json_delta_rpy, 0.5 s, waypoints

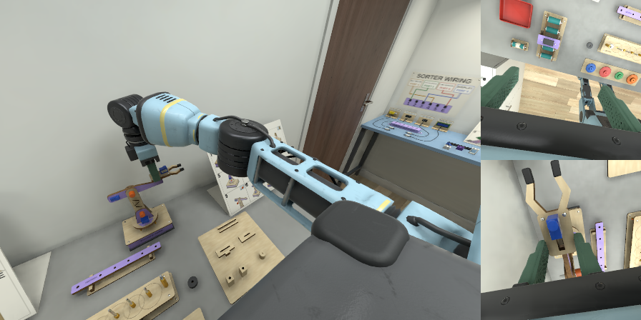R 626 -87 224, 0 -1 -100, -100 2 0, 36. L 373 400 418, 0 0 -100, 0 -100 0, 110. Base. Head -37 35. Camera 116 -53 579, 66 -49 -57, -60 -80 0

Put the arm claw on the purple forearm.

{"right": {"position": {"x": 0.6, "y": 0.0, "z": -7.8}, "grip": 0.01}, "left": {"position": {"x": 0.1, "y": 0.0, "z": -0.3}}}
